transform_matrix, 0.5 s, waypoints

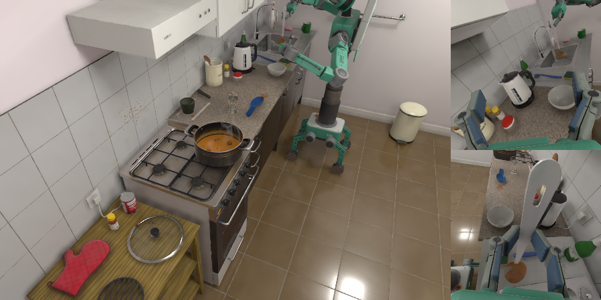R 512 -12 555, 19 85 -50, 98 -21 0, 20. L 374 513 556, 59 -81 -7, -80 -56 -21, 116. Base. Camera -223 2603 1417, 34 -68 -65, -90 -43 -1
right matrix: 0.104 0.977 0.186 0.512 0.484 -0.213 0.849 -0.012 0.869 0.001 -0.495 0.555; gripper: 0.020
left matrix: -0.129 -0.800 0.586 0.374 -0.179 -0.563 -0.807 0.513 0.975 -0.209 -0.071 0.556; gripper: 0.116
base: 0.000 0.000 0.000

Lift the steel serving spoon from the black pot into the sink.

right matrix: 0.104 0.977 0.186 0.512 0.486 -0.213 0.848 -0.012 0.868 0.002 -0.497 0.555; gripper: 0.000
left matrix: -0.129 -0.800 0.586 0.373 -0.176 -0.563 -0.807 0.514 0.976 -0.207 -0.069 0.556
base: 0.006 -0.046 0.000
